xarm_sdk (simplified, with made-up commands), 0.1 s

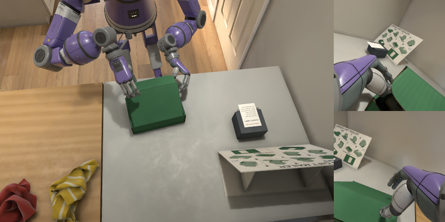R 444 -70 216, 15 30 -94, 99 -4 14, 60, tips 15 9 125, 21 84 125, 4 84 125, -13 85 121. L 438 112 111, 74 -45 -50, -52 -85 0, 3, tips 16 -37 125, 21 -56 126, 4 -53 125, -12 -51 121. Base. Camera 991 -73 1030, -44 11 -89, 25 97 -1
right.set_servo_cartesian([444.5, -70.1, 216.4, 171.4, -17.4, 90.0])
right.set_gripper_position(529)
right.move_thumb(15.1, 9.4, 124.6)
right.move_index(21.1, 84.3, 125.3)
right.move_middle(4.4, 84.1, 125.1)
right.move_ring(-12.6, 84.9, 121.4)
left.set_servo_cartesian([437.6, 112.0, 111.3, -180.0, -60.2, -31.5])
left.set_gripper_position(24)
left.move_thumb(15.7, -36.9, 124.5)
left.move_index(21.4, -56.1, 126.2)
left.move_middle(4.3, -53.1, 125.4)
left.move_ring(-12.3, -51.4, 121.0)
base.move(0.0, 0.0, 0.0)

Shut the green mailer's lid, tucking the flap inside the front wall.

right.set_servo_cartesian([428.4, -42.1, 193.9, 171.8, -8.9, 90.9])
right.set_gripper_position(533)
right.move_thumb(15.2, 9.8, 124.3)
right.move_ring(-12.6, 85.0, 121.4)
left.set_servo_cartesian([437.7, 111.1, 110.2, -180.3, -60.1, -31.6])
left.set_gripper_position(0)
left.move_thumb(16.7, -44.7, 122.4)
left.move_index(20.5, -46.4, 122.7)
left.move_middle(4.4, -51.2, 124.2)
left.move_ring(-11.7, -50.7, 120.3)
base.move(0.0, -0.1, 0.0)
